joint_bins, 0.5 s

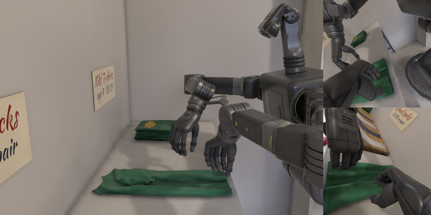R joints 99 33 -86 127 63 -68 52, 408 7 97, 1 1 -100, 68 73 1, 32, tips 15 23 125, 21 70 126, 4 70 126, -13 70 121, -27 72 109. L joints 97 68 -88 142 93 -53 -6, 304 126 75, 0 -1 -100, -19 98 -1, 28, tips 15 -25 124, 21 -68 125, 4 -68 125, -13 -69 122, -27 -71 110. Torso joints 182. Base. Camera 487 998 459, 1 -98 -21, -100 0 -3

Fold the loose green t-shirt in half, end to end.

126 128 128 141 122 117 148 85 128 128 128 128 128 128 128 128 128 128 128 128 128 128 128 129 129 128 129 126 126 132 75 128 128 128 128 128 128 128 128 128 128 128 128 128 128 128 128 128 128 128
